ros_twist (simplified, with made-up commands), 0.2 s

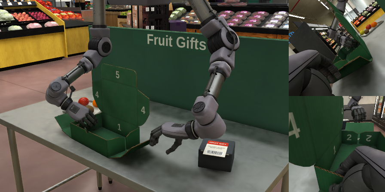R 182 -130 843, -61 10 -79, 8 100 6, 0, tips 15 39 124, 21 53 126, 5 52 125, -11 50 121, -28 48 110. L 225 327 882, 16 -45 -88, -19 86 -48, 42, tips 15 -18 124, 23 -76 125, 5 -76 125, -13 -76 122, -34 -76 109. Base. Camera 1047 1014 1423, -69 -65 -31, -68 73 -2

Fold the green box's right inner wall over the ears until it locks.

right_twist: {linear: {x: 0.000, y: 0.000, z: 0.000}, angular: {x: 0.00, y: 0.00, z: 0.00}}
right_gripper: {position: 0.000}
right_thumb: {thumb_x: 0.000, thumb_y: 0.000, thumb_z: 0.000}
right_index: {index_x: 0.000, index_y: 0.000, index_z: 0.000}
right_middle: {middle_x: 0.000, middle_y: 0.000, middle_z: 0.000}
right_ring: {ring_x: 0.000, ring_y: 0.005, ring_z: 0.005}
right_little: {little_x: 0.000, little_y: 0.000, little_z: 0.000}
left_twist: {linear: {x: -0.004, y: -0.003, z: -0.062}, angular: {x: -0.18, y: -0.08, z: 0.05}}
left_gripper: {position: 0.046}
left_thumb: {thumb_x: 0.000, thumb_y: 0.000, thumb_z: 0.000}
left_index: {index_x: 0.000, index_y: 0.000, index_z: 0.000}
left_middle: {middle_x: 0.000, middle_y: 0.000, middle_z: 0.000}
left_ring: {ring_x: 0.000, ring_y: 0.000, ring_z: 0.000}
left_little: {little_x: 0.000, little_y: 0.000, little_z: 0.000}
cmd_vel: {linear: {x: 0.000, y: 0.000}, angular: {z: 0.00}}
